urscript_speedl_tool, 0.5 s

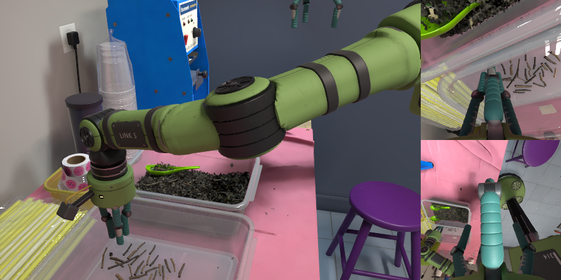R 258 148 954, 0 100 0, 85 0 52, 102. L -184 487 557, 0 100 0, 98 0 -20, 18. Camera 1267, 0 45 89, 100 0 0

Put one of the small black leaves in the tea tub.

speedl(in_tool([0.000, 0.000, 0.000, 0.00, 0.00, 0.00]), a=5) # right
rq_move(0) # right
speedl(in_tool([0.001, 0.005, 0.033, 0.00, 0.00, -0.04]), a=5) # left
rq_move(211) # left
